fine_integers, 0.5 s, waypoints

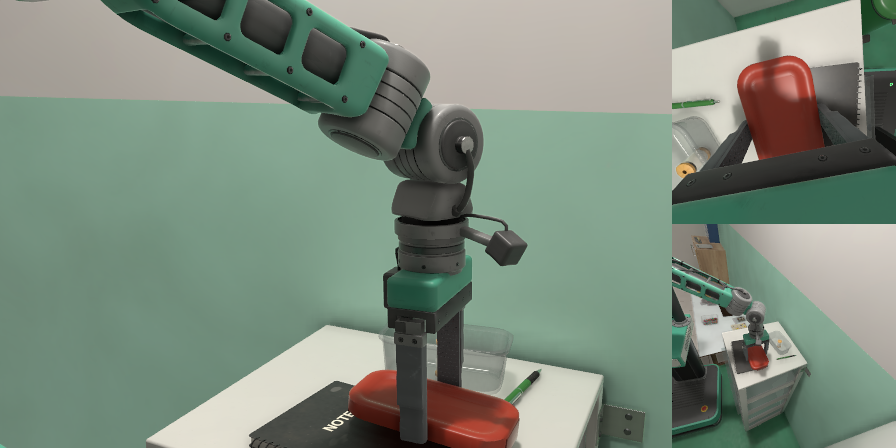R 200 519 40, 4 1 -100, 18 -98 -1, 93. Camera 534 -68 364, -60 77 -20, 79 61 0
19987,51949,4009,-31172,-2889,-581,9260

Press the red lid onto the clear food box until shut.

17576,57141,10466,-30603,-3841,-1240,7000
